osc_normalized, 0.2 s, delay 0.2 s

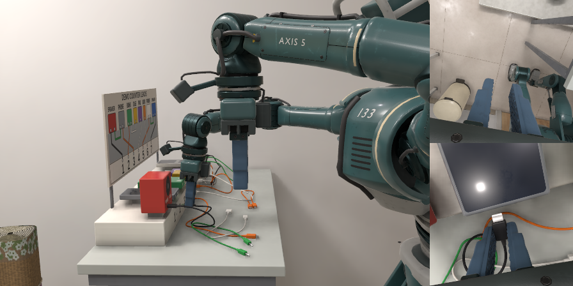R 524 -183 62, 12 0 -99, -5 -100 0, 16. L 364 330 242, 0 0 -100, 0 -100 0, 22. Base. Camera 336 993 392, 10 -99 -14, -100 -9 -3

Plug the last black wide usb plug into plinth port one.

[0.005, 0.004, -0.021, 0.000, 0.002, 0.005, 1.00, 0.000, 0.000, 0.000, 0.000, 0.000, 0.000, 0.61, 0.000, 0.000, 0.000]
